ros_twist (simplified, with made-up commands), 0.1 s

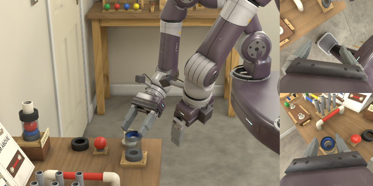R 465 -77 114, 58 59 -56, 71 -70 -1, 57. L 340 140 216, 0 -44 -90, -79 -55 26, 94. Camera 596 1202 789, -11 -91 -40, -99 13 -2

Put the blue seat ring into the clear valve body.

right_twist: {linear: {x: 0.000, y: 0.000, z: 0.000}, angular: {x: 0.00, y: 0.00, z: 0.00}}
right_gripper: {position: 0.065}
left_twist: {linear: {x: 0.000, y: 0.000, z: 0.000}, angular: {x: 0.00, y: 0.00, z: 0.00}}
left_gripper: {position: 0.094}
